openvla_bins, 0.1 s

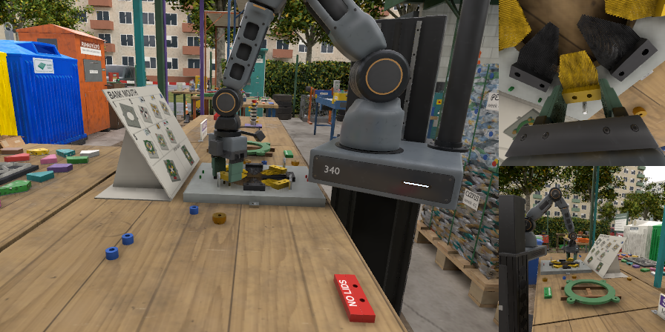R -59 20 864, -3 96 27, 69 22 -69, 55. Base. Camera 302, 3 -96 -26

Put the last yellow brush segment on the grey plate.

128 129 129 128 128 128 124 128 128 128
